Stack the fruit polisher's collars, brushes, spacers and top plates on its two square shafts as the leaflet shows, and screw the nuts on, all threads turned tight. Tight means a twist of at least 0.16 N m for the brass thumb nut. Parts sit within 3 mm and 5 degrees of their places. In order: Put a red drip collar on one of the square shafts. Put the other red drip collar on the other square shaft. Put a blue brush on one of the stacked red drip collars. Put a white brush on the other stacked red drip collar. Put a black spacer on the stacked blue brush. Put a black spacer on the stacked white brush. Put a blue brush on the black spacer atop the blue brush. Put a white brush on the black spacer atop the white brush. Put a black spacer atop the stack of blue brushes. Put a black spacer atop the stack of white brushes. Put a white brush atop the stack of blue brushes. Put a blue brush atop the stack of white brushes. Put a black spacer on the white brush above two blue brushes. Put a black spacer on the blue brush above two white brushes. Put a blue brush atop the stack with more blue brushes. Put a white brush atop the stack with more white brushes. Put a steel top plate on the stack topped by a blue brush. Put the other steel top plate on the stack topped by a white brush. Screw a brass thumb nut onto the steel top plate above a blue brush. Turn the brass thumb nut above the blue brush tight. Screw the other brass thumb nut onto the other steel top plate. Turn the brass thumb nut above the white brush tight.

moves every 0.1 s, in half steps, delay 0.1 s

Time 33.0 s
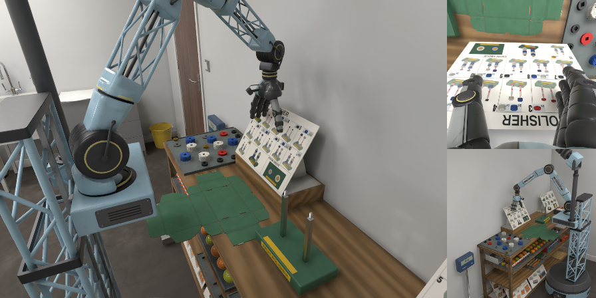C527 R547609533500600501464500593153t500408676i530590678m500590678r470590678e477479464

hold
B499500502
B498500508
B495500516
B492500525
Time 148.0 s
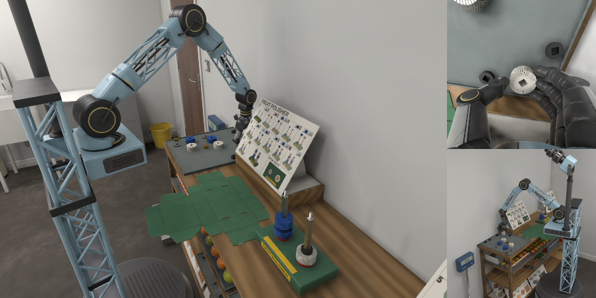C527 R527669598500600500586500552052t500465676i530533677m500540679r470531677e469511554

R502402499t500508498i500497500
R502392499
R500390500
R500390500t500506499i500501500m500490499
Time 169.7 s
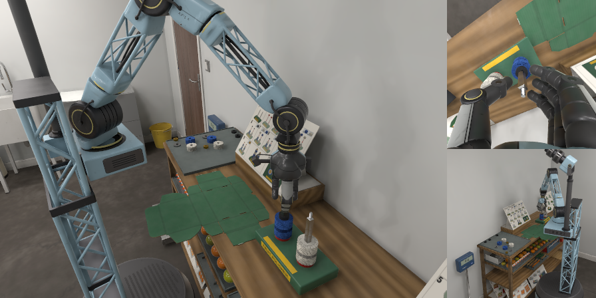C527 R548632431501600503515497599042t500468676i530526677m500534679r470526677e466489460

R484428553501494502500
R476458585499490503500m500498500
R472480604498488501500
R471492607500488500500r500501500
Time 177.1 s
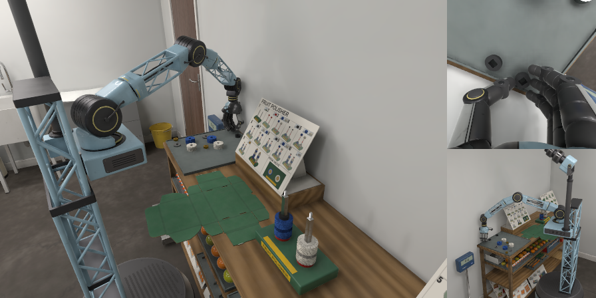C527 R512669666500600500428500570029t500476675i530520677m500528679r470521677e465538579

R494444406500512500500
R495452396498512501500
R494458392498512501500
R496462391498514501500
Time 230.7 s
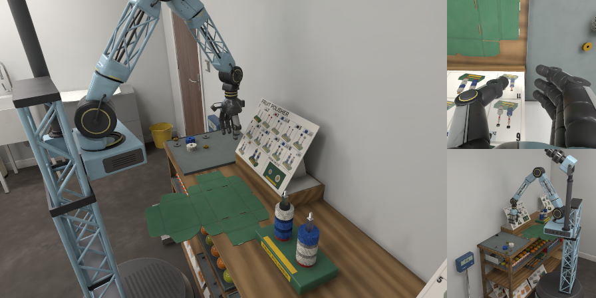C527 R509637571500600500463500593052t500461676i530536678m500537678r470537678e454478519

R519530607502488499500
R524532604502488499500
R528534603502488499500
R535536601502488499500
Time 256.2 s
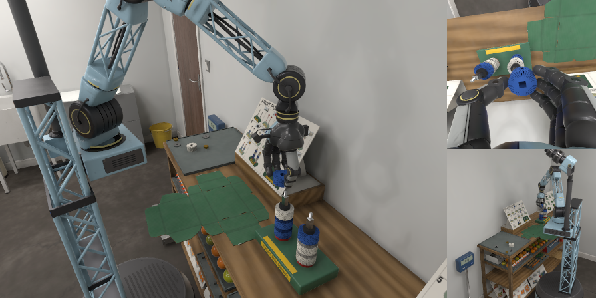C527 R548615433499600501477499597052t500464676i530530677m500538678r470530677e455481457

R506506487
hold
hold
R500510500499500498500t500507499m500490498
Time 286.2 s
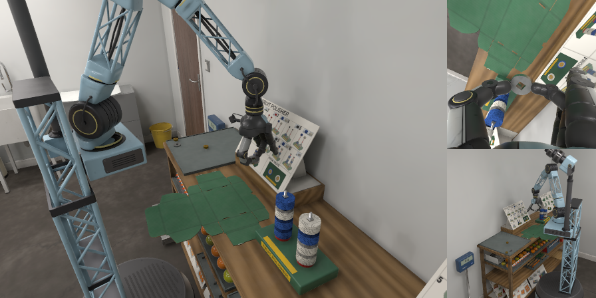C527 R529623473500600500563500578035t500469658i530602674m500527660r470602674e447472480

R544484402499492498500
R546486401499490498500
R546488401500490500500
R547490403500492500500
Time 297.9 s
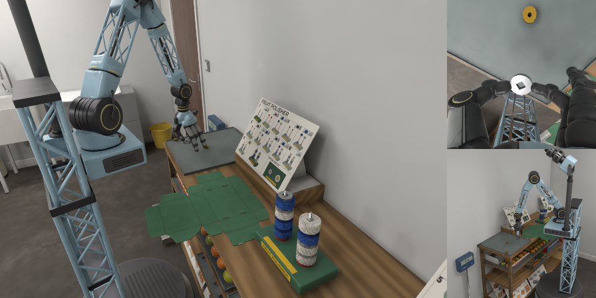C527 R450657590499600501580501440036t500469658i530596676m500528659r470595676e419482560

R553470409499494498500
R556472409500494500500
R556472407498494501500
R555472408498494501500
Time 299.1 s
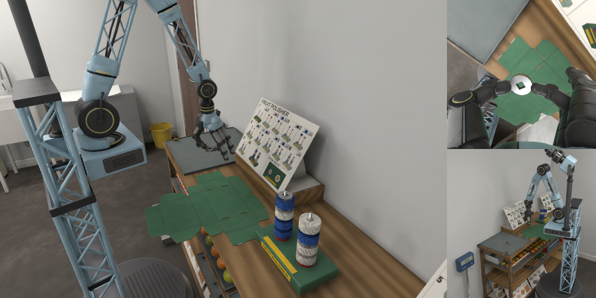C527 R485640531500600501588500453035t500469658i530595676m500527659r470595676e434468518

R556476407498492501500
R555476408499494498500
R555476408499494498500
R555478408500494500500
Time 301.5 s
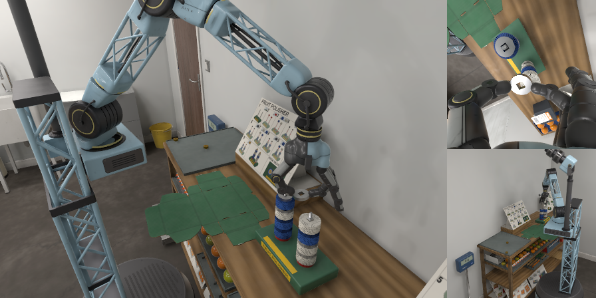C527 R556618412499600501598501482035t500469658i530595676m500527659r470595677e469490462

R522518464
R507514486
R501506497
hold
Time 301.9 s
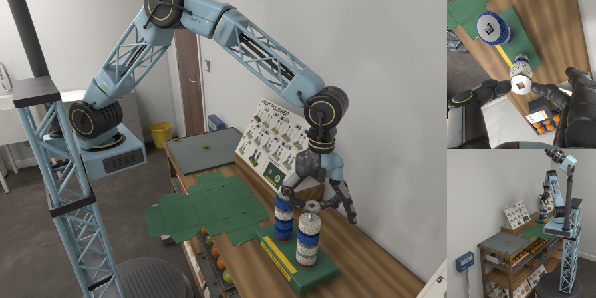C527 R561622405499600500599501484035t500469658i530595676m500527659r470595677e473497456

hold
hold
R500510500500498504500
R500520500502498511500
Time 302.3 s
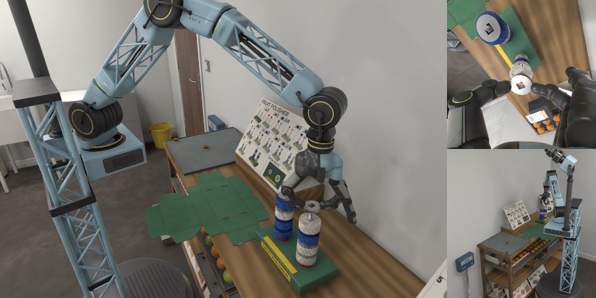C527 R560622405499600500599501484035t500469658i530595676m500527659r470595677e474498456

R502528499503498515500
R502530499503498515500
R500526500
R498520501
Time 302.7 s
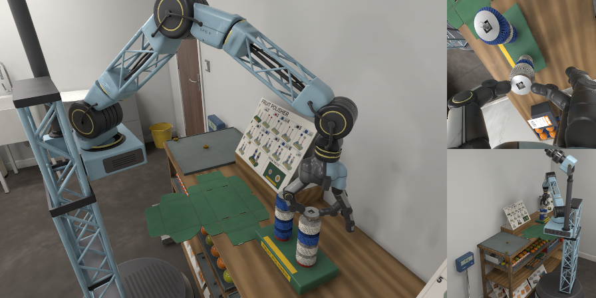C527 R560628405490599502598511485035t500469658i530595676m500527659r470595677e479503455

R498512501500500500500i500499500m500490497
R500512500
R502512499
R500510500
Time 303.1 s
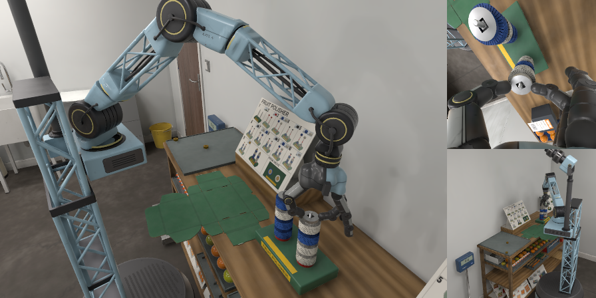C527 R560631405489599502598511485035t500469658i530594676m500527660r470595677e481506454

hold
hold
hold
Rt500504498m500495498
Rt500501500m500499500
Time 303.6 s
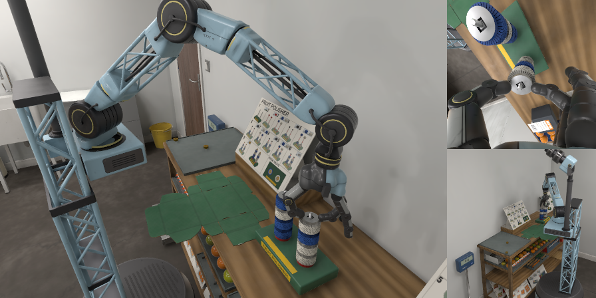C527 R560632405489599502598511485036t500469658i530594676m500528660r470595677e481506454

Rt500499500m500501500
R500498500
R500486500t500498500m500501500
R498468501t500498500i500502499m500501500r500502499
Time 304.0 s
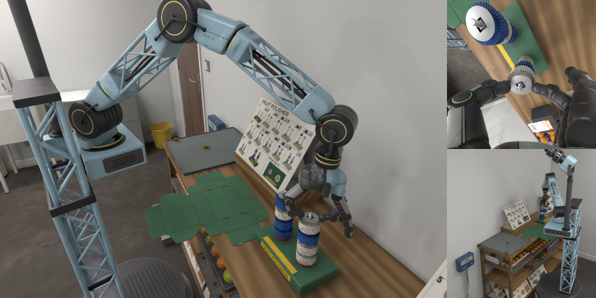C527 R561631405489599502598511485038t500468658i530594676m500529660r470595677e481506454

R498442501t500495500i500506498m500505500r500505497
R500428500i500515492m500505500r500516491
R500438500i500517491r500518489
R498462501501500502500i500516490r500518488
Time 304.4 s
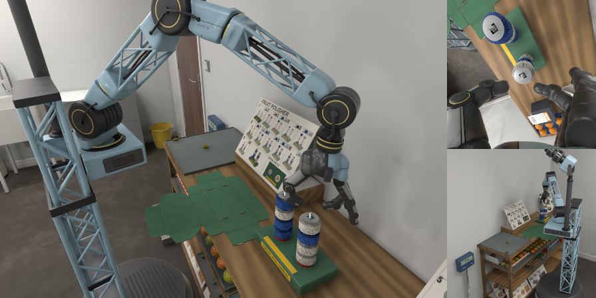C527 R561619405490599502598510485046t500464658i530604672m500533660r470605671e478502456

R500484500i500515489r500515489
R500494500i500512491
Rr500506495
hold
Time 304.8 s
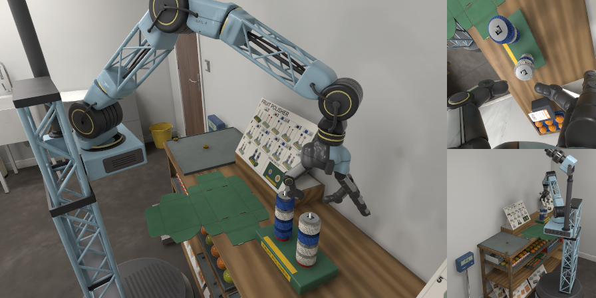C527 R560616405489599502598511485048t500463658i530622659m500534660r470622659e476500456

Ri500501499
Rt500494507i500496503m500507506r500497503
Rt500478517i500485511m500524516r500486511
Rt500461519i500475516m500543518r500475516
Rt500453511i500472516m500546510r500473516
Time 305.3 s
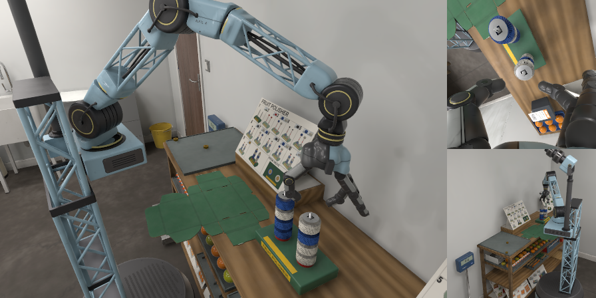C527 R560616405489599502598511485077t500451670i530615665m500550672r470616664e476500456

Rt500469504r500480510
Rt500483499m500513499
Rt500492498m500504500
hold
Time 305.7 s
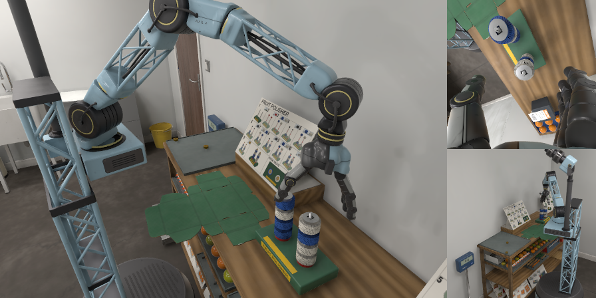C527 R560616405489599502598511485153t500412677i530592677m500589678r470592677e476500456

R499498503t500499499i500497501m500498500r500497501
R496494512500496500500t500504500i500493501m500493500r500494501
R490490528500492500500t500508500i500491501m500491500r500491501
R476492556500486500500t500510500i500490500m500490500r500490500
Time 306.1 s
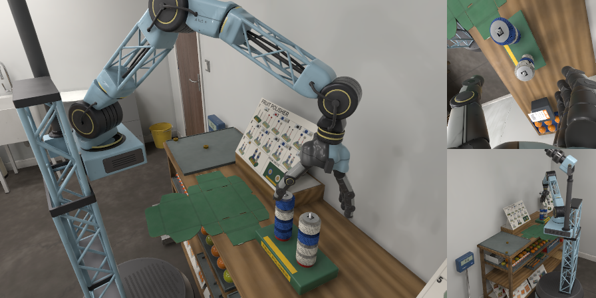C527 R559615407489599502599511488147t500413677i530584679m500583679r470585679e475498458

R466500579502480499500t500510499i500490499m500490499r500490499
R458506594502476499500t500508499i500490499m500490499r500490499
R457510599503474498500t500506499i500490499m500490499r500490499
R456512602503474498500t500506500i500490500m500490500r500490500
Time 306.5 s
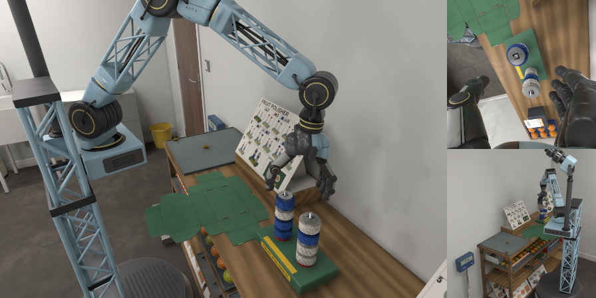C527 R552616423490599501599510503126t500423676i530573678m500572678r470573678e470491464

R456512602502474499500t500507500i500490500m500489500r500490500
R456514602502474499500t500508499i500489500m500489500r500489500
R458516601504474500500t500508499i500489500m500488500r500489500e467470526
R457516599504474500500t500509499i500488500m500489500r500489500e467474523
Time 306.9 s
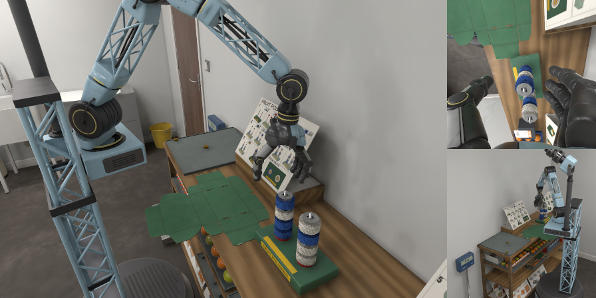C527 R542619448491600501597508524102t500432676i530558678m500557678r470559678e460480474

R457516599502474499500t500509500i500488500m500489500r500489500
R456516602502474499500t500510500i500488500m500489500r500488500
R458516601504474500500t500510500i500489500m500488500r500488500
R459516598504474500500t500510500i500489500m500488500r500488500
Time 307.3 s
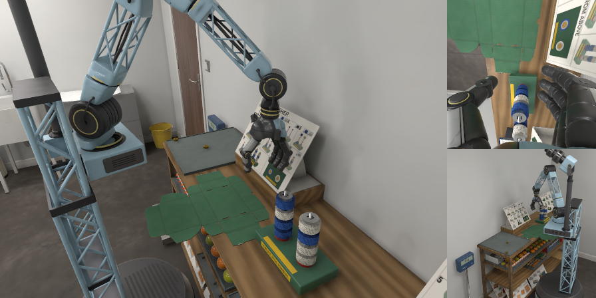C527 R534622467492600500591507541082t500441676i530546678m500545678r470547678e455477479

R457518599502474499500t500510500i500488500m500488500r500488500
R456518602502472499500t500511500i500495500m500496500r500495500
R456520602502474499500t500512500i500495500m500496500r500495500
R459520598503474498500t500512500i500496500m500497500r500496500
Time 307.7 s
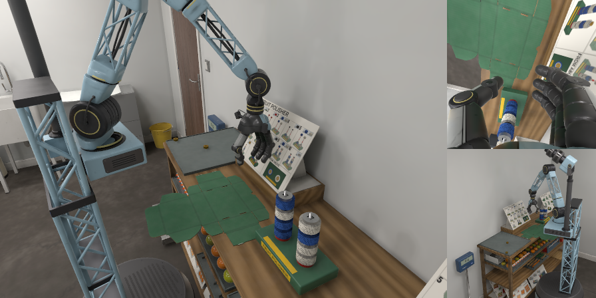C527 R524627491493600500580505560057t500454676i530535678m500534678r470535678e450473487

R459518598503474498500t500512500
R457518599502474499500t500501500i500498500r500498500
R456520602502474499500t500504499i500496499m500496499r500496499
R458522601502474499500t500502500i500500501m500500501r500499500
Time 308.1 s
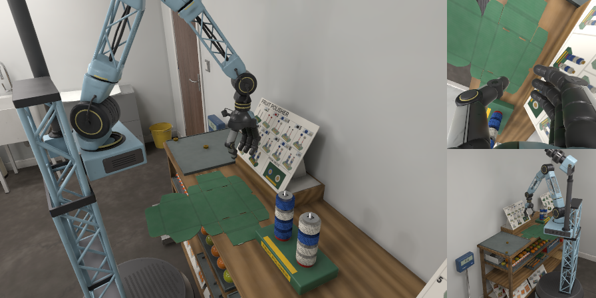C527 R516630509495600500569504573047t500462676i530532678m500531678r470532678e448472493

R457522599502474499500t500501500i500500501m500501500
R457520599503474501500t500505500i500499500m500499500r500498500
R457522599503474501500t500500501i500500499m500501500r500501500
R460522600503472498500t500501500m500500501r500501500
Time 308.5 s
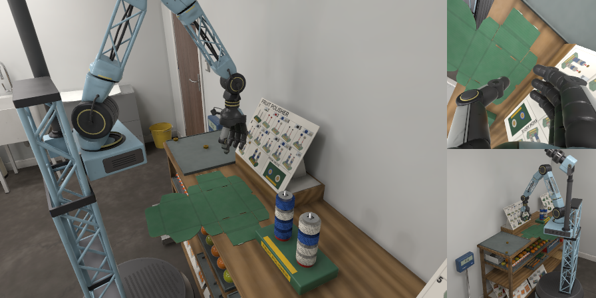C527 R506635530495600500553503585043t500465675i530530678m500531678r470530678e448472501

R460522600503472498500t500501500i500502500m500501500
R457522599502474499500
R457524599502474499500
R458524601502474499500
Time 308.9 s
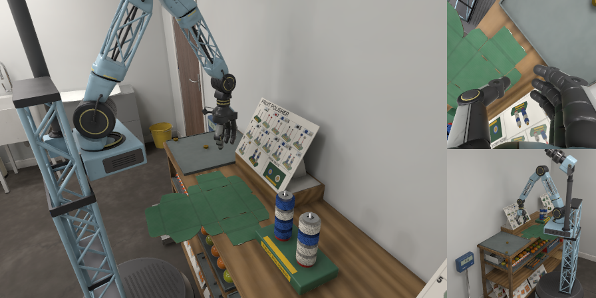C527 R497640552496600500536501593043t500465676i530532678m500531678r470531678e449474511

R459524598501474497500
R459526598501474497500
R459526598502474499500
R459526598502474499500
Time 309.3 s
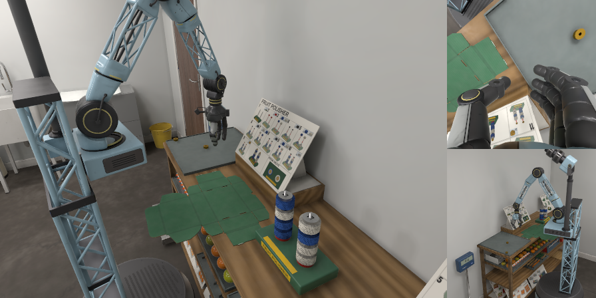C527 R488645573498600499517501599043t500466676i530532678m500531678r470531678e450478524

R459528598502474499500
R459530598502474499500
R459532598502474499500
R459536595502472496500
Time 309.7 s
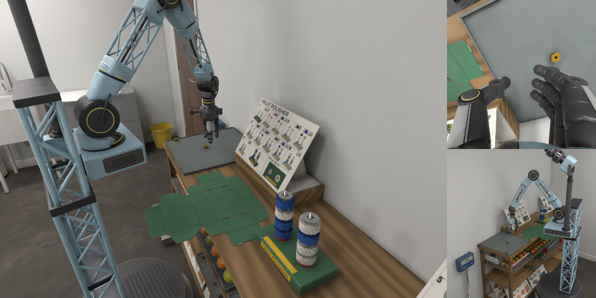C527 R478653596498600499495501600043t500466676i530532678m500531678r470531678e452486541

R460538593502474496500
R465542582502476499500
R471542566502480499500
R484536541502488499500
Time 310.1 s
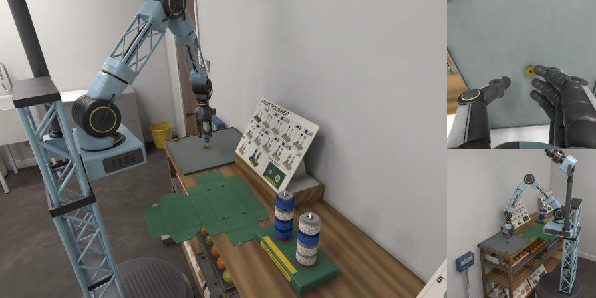C527 R471660612500600499479501598043t500466676i530532678m500531678r470531678e451493552

R491526520
R497514507
hold
hold
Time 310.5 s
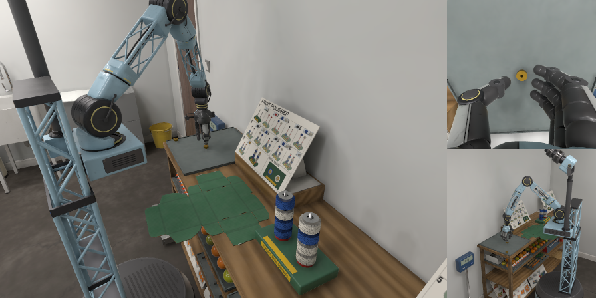C527 R470665617500600500476500597043t500466676i530532678m500531678r470531678e452498559

hold
hold
R502512499500492500500
R503526501500484500500
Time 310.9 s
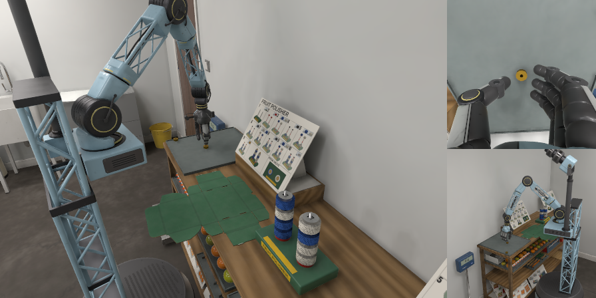C527 R470665617500600500475500597043t500466676i530532678m500531678r470531678e452498558

R504540500500480500500
R504544500500480500500
R503534501500486500500
R500522500
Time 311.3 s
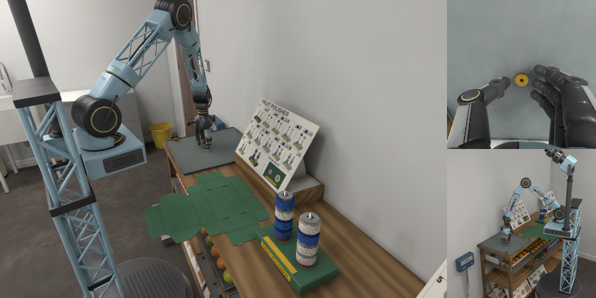C527 R471674617500600500461500592043t500466676i530532678m500531678r470531678e456504562

hold
R499502498
hold
hold
R500500500t500501500i500499500m500499500r500499500
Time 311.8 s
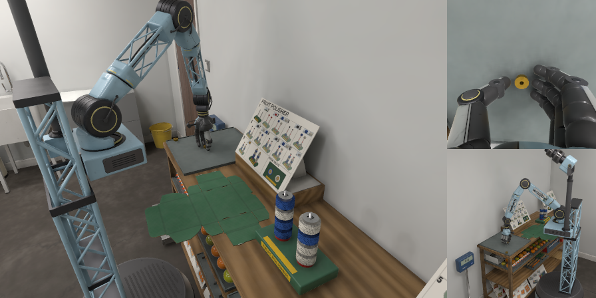C527 R470675617500600500461500592043t500466676i530532678m500531678r470531678e456505563

Rt500505500i500495500m500495500r500495500
Rt500508500i500492500m500492500r500492500
Rt500511500i500490500m500490500r500490500
Rt500502500i500499500m500499500r500499500
Rt500505499i500498500m500498500r500498500
